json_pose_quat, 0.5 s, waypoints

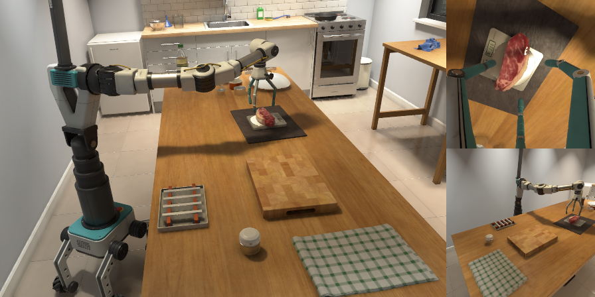R 525 -710 113, 0 0 -100, -49 87 0, 125, tips 0 -69 200, 59 34 200, -60 35 200. Base. Camera -1109 -1225 783, 81 36 -47, 39 -92 -4
{"arm": {"position": [0.525, -0.710, 0.113], "rotation": [0.001, 0.252, -0.968, 0.000], "gripper": 0.125, "thumb": [0.000, -0.069, 0.200], "index": [0.059, 0.034, 0.200], "middle": [-0.060, 0.035, 0.200]}, "base": [0.000, 0.000, 0.000]}

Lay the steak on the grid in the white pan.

{"arm": {"position": [0.528, -0.720, 0.078], "rotation": [0.000, 0.298, -0.954, 0.000], "index": [0.060, 0.034, 0.200]}, "base": [0.000, 0.000, 0.001]}
